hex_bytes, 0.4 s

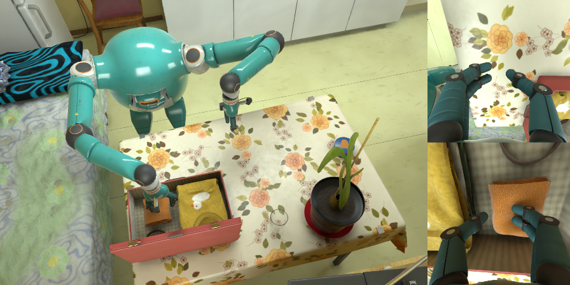R -254 1242 530, 11 99 -4, -98 10 -18, 41, tips 0 -28 146, 12 30 147, -12 31 147. L 11 1145 838, 1 100 -2, 18 -2 -98, 24, tips 0 21 146, 12 -20 147, -12 -20 147. Base. Camera 1290, -4 84 55, 100 5 0

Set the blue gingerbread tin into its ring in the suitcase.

80078E6A18E27FF7EFB468008008008007F18008007DF800800800800800800800CF1800800800800800800800800800800800800
